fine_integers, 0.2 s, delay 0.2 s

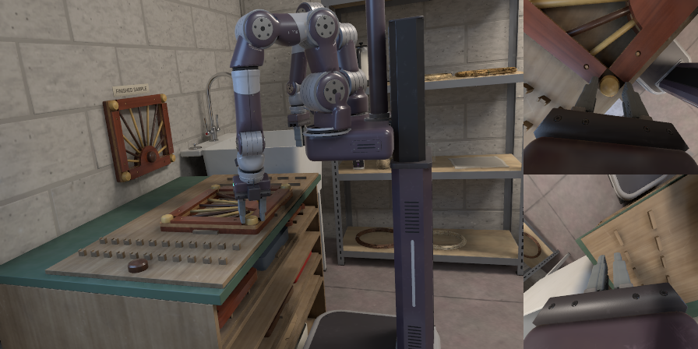R 283 -328 156, -1 0 -100, 29 96 0, 14. L 265 283 60, 17 -21 -96, -85 -52 -4, 45. Base. Camera -188 1314 435, 36 -91 -22, -93 -35 -10
28309,-32813,15585,-4600,-31015,-51,1447,26512,28338,5965,26240,-14836,3909,4478,0,0,0

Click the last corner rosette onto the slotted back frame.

28339,-32772,15590,-4601,-31010,-39,1447,26612,28327,6878,26487,-14892,3306,4278,16,1,0
